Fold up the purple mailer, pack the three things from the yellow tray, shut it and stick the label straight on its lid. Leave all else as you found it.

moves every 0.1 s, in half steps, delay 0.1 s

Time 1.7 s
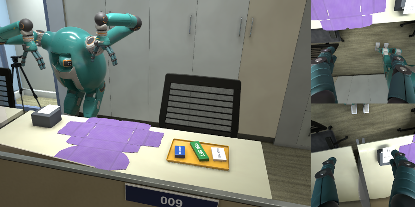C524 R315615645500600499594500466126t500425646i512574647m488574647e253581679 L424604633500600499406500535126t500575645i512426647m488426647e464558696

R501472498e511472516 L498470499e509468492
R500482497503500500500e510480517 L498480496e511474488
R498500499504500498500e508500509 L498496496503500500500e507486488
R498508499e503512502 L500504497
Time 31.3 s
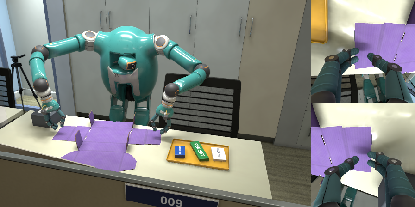C524 R371677571526596499404526504020t500481645i512518647m488518646e332598638 L505679566474596501404474503019t500519645i512482646m488482647e566616624

R489518502 L510520500
R480536503 L520538500
R486542502 L514542501
R498532499 L503532500
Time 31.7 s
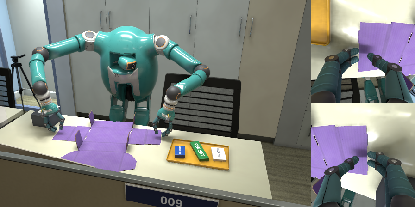C524 R369683571526596499404526504020t500481645i512518647m488518646e332600638 L507684566474596501404474503019t500519645i512482646m488482647e566617625

R513518500 L487516500
R526508499m500501501 L474508501
R526506499 L474506501m500498501
R517504500i500502501 L482504501i500498501
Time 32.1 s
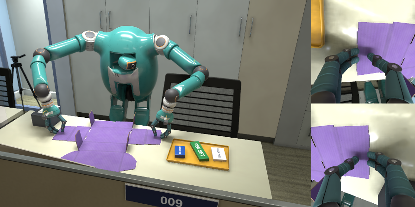C524 R371685571525597498403525504020t500481645i512518646m488518646e333602637 L505686565475597501403475503020t500519645i512482646m488482646e564619624

R514498501m500500501 L484500501m500499501
R513490500 L487490500i500501501m500501501
R514476501i500497500m500497500 L486476502
R516462499i500496499m500496499 L484464501i500504500m500504500
